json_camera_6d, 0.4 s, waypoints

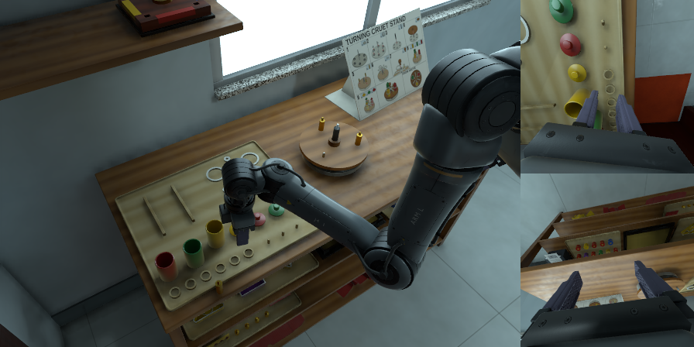R 631 -29 1092, -23 36 91, -84 39 -37, 94. L -50 151 968, -3 67 74, 27 72 -64, 34. Base. Camera 923, 0 -68 -73
{"right": {"position": [0.631, -0.029, 1.092], "rotation": [0.486, 0.847, -0.216, -0.844, 0.391, -0.367], "gripper": 0.094}, "left": {"position": [-0.050, 0.151, 0.968], "rotation": [0.963, -0.179, 0.199, 0.267, 0.719, -0.642], "gripper": 0.034}, "base": [0.000, 0.000, 0.000]}

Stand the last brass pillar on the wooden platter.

{"right": {"position": [0.632, -0.029, 1.093], "rotation": [0.486, 0.847, -0.216, -0.844, 0.392, -0.366], "gripper": 0.094}, "left": {"position": [-0.104, 0.248, 0.931], "rotation": [0.885, -0.342, 0.316, 0.466, 0.647, -0.604], "gripper": 0.034}, "base": [0.000, 0.000, 0.000]}
